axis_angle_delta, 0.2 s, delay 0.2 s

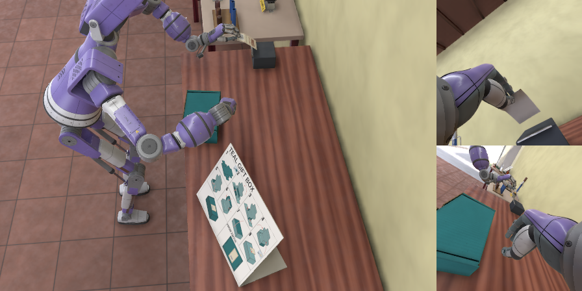R 536 -170 923, 7 20 -98, 33 92 21, 24, tips 15 27 124, 21 66 126, 4 66 125, -13 67 122. L 637 310 947, 96 -7 -26, -26 2 -96, 0, tips 15 -41 124, 21 -54 125, 4 -53 125, -13 -52 121. Base. Camera 421 -1482 2399, 4 62 -79, 100 -8 -2

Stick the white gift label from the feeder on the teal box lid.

right position: 0.0 0.0 0.0; gripper: 2.4; thumb: 0.0 0.0 0.0; index: 0.0 0.0 0.0; middle: 0.0 0.0 0.0; ring: 0.0 0.1 0.0
left position: -0.2 0.0 0.3; rotation: -0.22 -0.96 -0.15 1.3; thumb: 0.0 -0.2 -0.1; index: 0.0 0.1 0.0; middle: 0.0 0.2 -0.1; ring: 0.0 0.0 0.0
base: 0.0 0.0 0.0
